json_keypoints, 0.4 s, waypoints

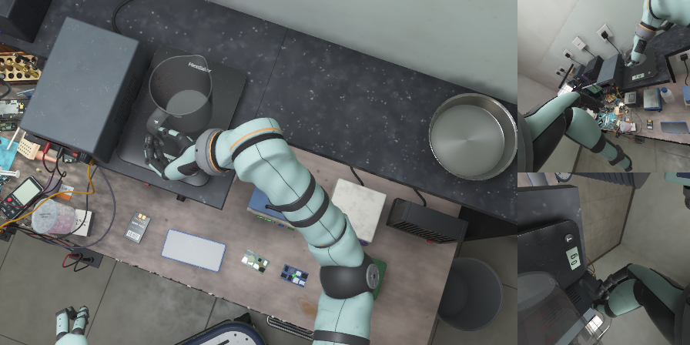R 588 -235 1331, 86 27 -43, -43 84 -34, 5, tips 13 29 105, 18 49 105, 4 45 105. L 339 -60 1447, 0 0 -100, -100 0 0, 81, tips 13 10 103, 18 -89 104, 3 -89 105. Camera 340 -292 2208, 15 -7 -99, -43 -90 0
{"right": {"points": [484.3, -267.4, 1382.1, 593.2, -245.5, 1335.2, 582.4, -224.4, 1326.6], "thumb": [13.3, 29.2, 104.7], "index": [18.3, 48.5, 105.4], "middle": [4.0, 45.5, 105.3]}, "left": {"points": [339.0, -60.5, 1566.7, 288.4, -60.3, 1446.8, 389.0, -60.2, 1446.6], "thumb": [12.7, 10.3, 103.3], "index": [17.8, -89.0, 104.3], "middle": [3.4, -89.5, 105.3]}}

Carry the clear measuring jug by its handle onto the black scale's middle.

{"right": {"points": [488.9, -266.1, 1359.4, 592.7, -234.6, 1307.2, 583.4, -217.5, 1302.7], "thumb": [10.4, 43.0, 99.8], "index": [17.4, 38.4, 101.5], "middle": [4.1, 43.6, 104.4]}, "left": {"points": [338.3, -61.0, 1566.8, 287.9, -61.0, 1446.8, 388.5, -60.9, 1446.7]}}
